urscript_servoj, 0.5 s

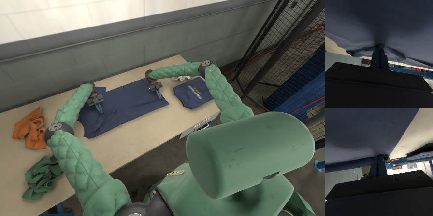R joints 82 33 -118 66 -56 106 -152, 753 -308 825, -82 0 -57, 1 -100 0, 2. L joints 75 19 -99 49 111 -108 31, 858 171 829, -71 0 -71, 0 -100 0, 3. Torso joints 754. Base. Camera 125 194 1828, 43 -37 -82, -55 -83 9
servoj([1.4259, 0.5704, -2.0546, 1.1513, -0.9753, 1.8416, -2.6471]) # right
rq_move(250) # right
servoj([1.3058, 0.3296, -1.7321, 0.8489, 1.9337, -1.8903, 0.5379]) # left
rq_move(248) # left
set_torso([0.754])
set_base([0.000, 0.000, 0.0000])

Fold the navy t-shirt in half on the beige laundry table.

servoj([1.4171, 0.5532, -2.0517, 1.1150, -0.9785, 1.8508, -2.6621]) # right
rq_move(255) # right
servoj([1.2977, 0.2635, -1.7313, 0.7032, 1.9091, -1.9165, 0.4584]) # left
rq_move(255) # left
set_base([0.000, 0.000, 0.0001])
